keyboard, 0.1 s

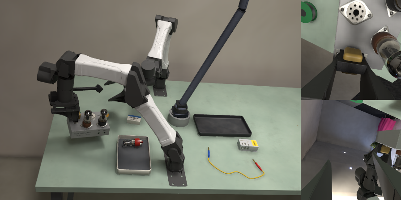R -89 780 1201, -95 18 -26, 31 48 -82, 75. L -204 793 1035, -11 99 8, 35 12 -93, 42. Camera 931, 6 55 83, 99 -11 0

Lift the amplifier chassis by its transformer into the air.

L> a4 r2 w4 i1 q4 x10
